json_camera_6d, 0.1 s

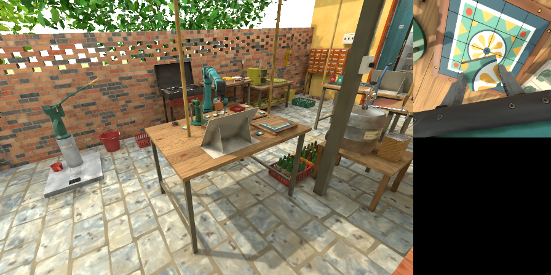R 121 -213 1624, 4 89 46, 97 7 -23, 57. Base. Camera 697, -5 -89 -45
{"arm": {"position": [0.121, -0.213, 1.624], "rotation": [0.233, -0.456, 0.859, 0.971, 0.068, -0.227], "gripper": 0.057}, "base": [0.000, 0.000, 0.000]}

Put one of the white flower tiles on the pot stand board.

{"arm": {"position": [0.199, -0.200, 1.628], "rotation": [-0.174, -0.440, 0.881, 0.984, -0.123, 0.133], "gripper": 0.048}, "base": [0.000, 0.000, 0.000]}
